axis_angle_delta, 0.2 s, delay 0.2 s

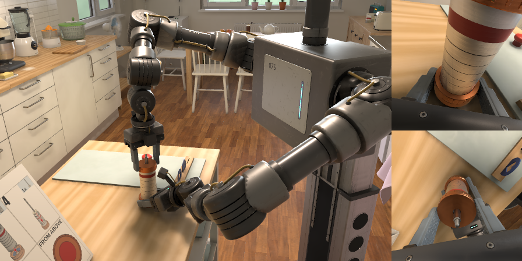R 490 -176 141, 0 0 -100, -97 -26 0, 59. L 490 -176 17, 46 -78 -42, -86 -51 0, 65. Base. Camera 705 816 696, -33 -85 -41, -93 37 -2

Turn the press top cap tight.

right position: -0.1 0.0 -0.1; rotation: 0.00 0.00 -1.00 50.6; gripper: 5.5
left position: 0.0 0.0 0.0; rotation: -0.56 -0.69 0.46 0.2; gripper: 5.5
